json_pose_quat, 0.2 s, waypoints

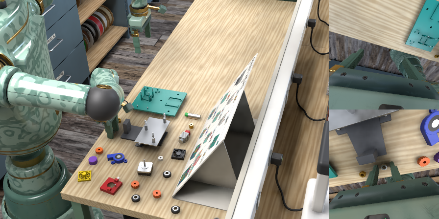R 328 -35 13, 0 0 -100, -35 -94 0, 32. L 432 317 151, 1 0 -100, -29 -96 0, 110. Base. Camera 563 -1274 1055, -3 79 -61, 100 -1 -6
{"right": {"position": [0.328, -0.035, 0.013], "rotation": [0.001, -0.984, 0.175, 0.001], "gripper": 0.032}, "left": {"position": [0.432, 0.317, 0.151], "rotation": [0.001, -0.989, 0.148, -0.004], "gripper": 0.110}, "base": [0.000, 0.000, 0.000]}

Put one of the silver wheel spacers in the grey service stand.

{"right": {"rotation": [0.005, -0.984, 0.179, -0.004], "gripper": 0.010}, "base": [0.000, 0.000, 0.001]}
